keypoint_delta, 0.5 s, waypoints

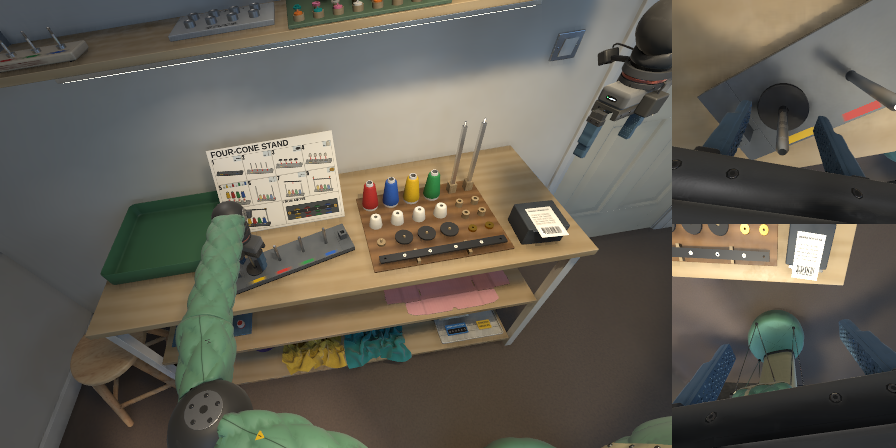R 496 430 552, 0 100 0, 92 0 40, 110. L -344 800 571, 0 100 0, 94 0 -33, 66. Base. Camera 855, -8 75 66, 99 11 0

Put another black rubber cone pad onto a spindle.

R501500500 L553422523498501498502500507 B500500500
